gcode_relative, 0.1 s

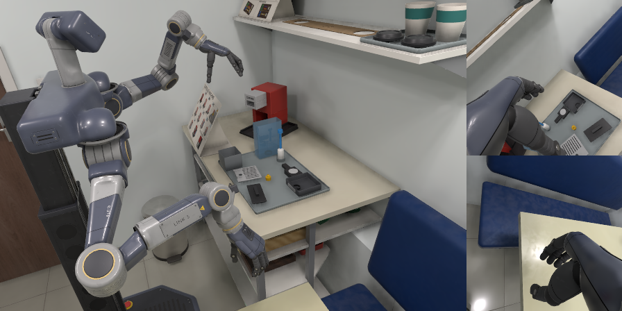R 365 -403 114, -22 11 -97, 79 -56 -25, 44, tips 15 17 124, 21 76 126, 4 77 125, -12 77 122, -27 79 109. L 514 93 501, 8 -13 -99, -93 34 -12, 96, tips 15 12 123, 21 -106 124, 4 -106 125, -13 -107 122, -28 -104 102. Base. Camera 160 -1044 827, 26 84 -48, 93 -35 -9

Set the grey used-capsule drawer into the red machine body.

T1 G91 G1 X0.0 Y0.0 Z0.0 A0.0 B0.0 C0.0 S44.6
T2 G91 G1 X-0.2 Y6.3 Z-11.0 A-1.3 B-0.6 C3.5 S96.0
